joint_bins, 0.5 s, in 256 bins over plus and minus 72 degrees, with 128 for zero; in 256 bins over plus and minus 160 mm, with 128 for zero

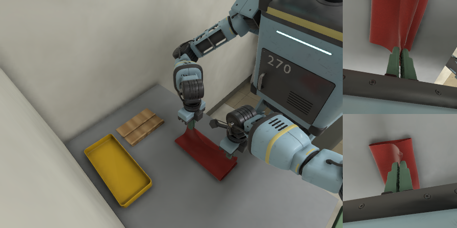R joints 59 35 -59 113 57 -104 143, 396 -164 90, 0 -1 -100, -98 -18 0, 2. L joints 94 19 -104 109 75 -77 13, 359 32 90, 1 0 -100, -99 -17 -1, 5. Torso joints 493. Base. Camera 727 260 772, -33 -58 -74, -84 54 -6

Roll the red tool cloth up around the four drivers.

109 141 121 150 115 136 139 0 116 121 118 142 109 128 154 0 128 128 128 128
